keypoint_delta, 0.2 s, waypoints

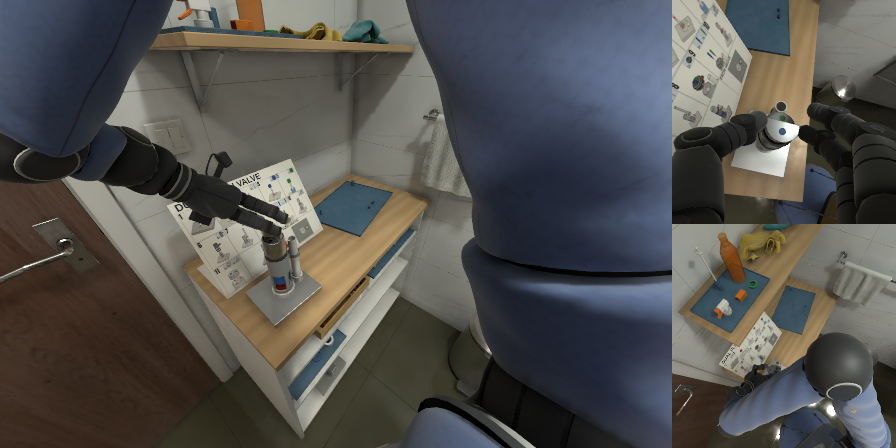R -158 304 414, 48 75 47, 82 -19 -53, 41, tips 0 -31 176, 15 36 178, -15 29 179. Base. Head -27 37. Camera 571, 0 60 80, 100 0 0

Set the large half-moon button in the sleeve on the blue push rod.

R501502499511497493487504509t500512496i500500500m500482494 B500500499 E501500
